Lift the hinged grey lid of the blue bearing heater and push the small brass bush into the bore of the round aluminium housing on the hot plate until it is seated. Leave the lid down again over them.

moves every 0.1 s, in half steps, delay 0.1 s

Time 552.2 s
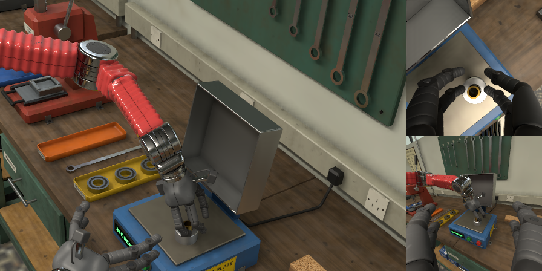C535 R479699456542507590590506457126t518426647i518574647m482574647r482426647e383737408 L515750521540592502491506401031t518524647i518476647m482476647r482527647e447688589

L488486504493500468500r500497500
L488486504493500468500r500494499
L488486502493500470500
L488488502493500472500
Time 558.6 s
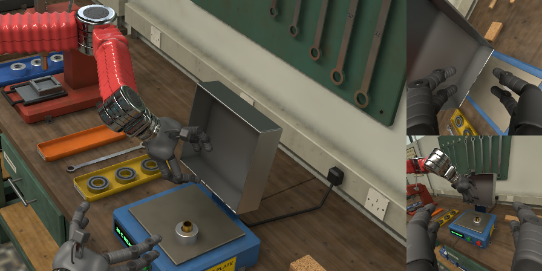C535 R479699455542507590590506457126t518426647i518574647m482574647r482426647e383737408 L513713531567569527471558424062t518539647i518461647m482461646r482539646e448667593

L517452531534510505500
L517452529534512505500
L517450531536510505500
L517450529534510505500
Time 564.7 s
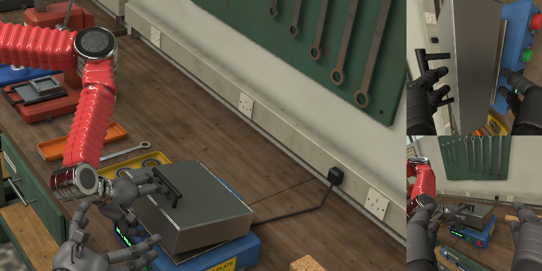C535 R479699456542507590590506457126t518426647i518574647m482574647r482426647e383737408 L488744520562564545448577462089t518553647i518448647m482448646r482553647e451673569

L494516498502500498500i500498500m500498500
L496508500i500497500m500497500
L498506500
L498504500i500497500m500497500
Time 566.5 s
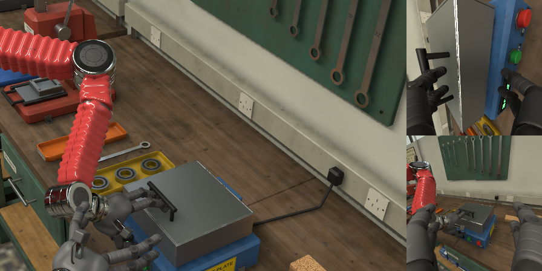C535 R479699455542507590590506457126t518426647i518574647m482574647r482426647e383737408 L486752519564562545449578464092t518553647i518445647m482445646r482553647e451678566

L471496479m500501501e499494476
L459486470e499478466
L453474468i500501500e498462456
L447458464m500501500e494440446
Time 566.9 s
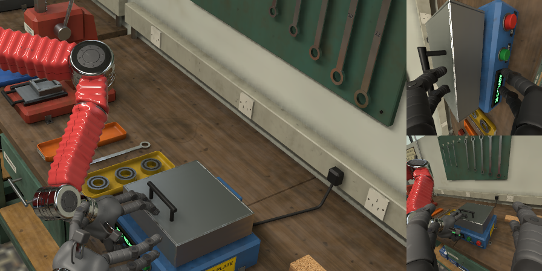C535 R479699455542507590590506457126t518426647i518574647m482574647r482426647e383737408 L480750515564563545449578463091t518553647i518446647m482446647r482553647e451676562

L446442462e490428444
Re500500500 L446436462e486426447
L449438464e480426447
L461450472e480434457
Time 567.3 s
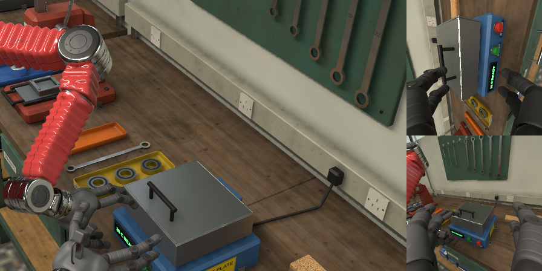C535 R479699455542507590590506457126t518426647i518574647m482574647r482426647e383737408 L469739507564562545449578464091t518553647i518446647m482446647r482553647e449662550

L471464481e481448467
L484482491e489474482
Le496492494
hold
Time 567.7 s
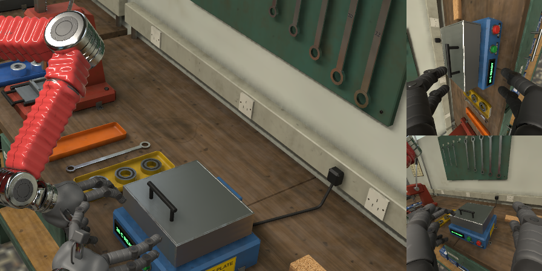C535 R478699455542507590590506457126t518426647i518574647m482574647r482426647e383737408 L464733503564562545449578464091t518553647i518446647m482446647r482553647e445651543

hold
hold
hold
hold
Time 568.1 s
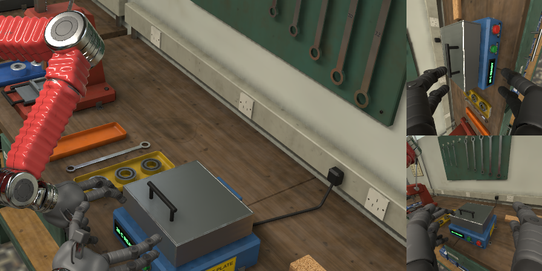C535 R479699456542507590590506457126t518426647i518574647m482574647r482426647e383737408 L464733503563563545449578463091t518553647i518446647m482446647r482553647e445651543

hold
hold
hold
hold
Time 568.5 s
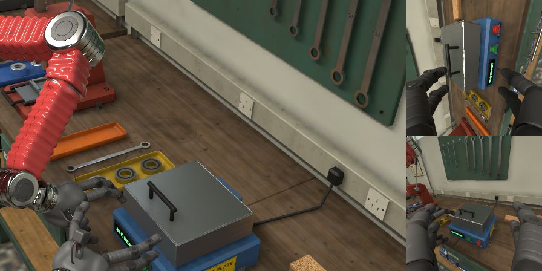C535 R479699456542507590590506457126t518426647i518574647m482574647r482426647e383737408 L464733503563563545449578463091t518553647i518446647m482446647r482553647e445651543

done
